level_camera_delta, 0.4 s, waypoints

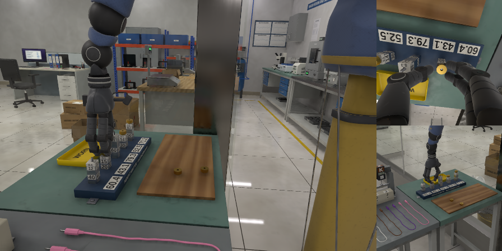R -241 278 642, 0 100 0, 1 0 -100, 27, tips 0 -25 176, 15 24 178, -15 24 178. Base. Camera 373, 1 31 95, 100 -3 0

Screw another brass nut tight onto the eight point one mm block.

R497500498500402501501t500501500i500500500m500500500 B500500500
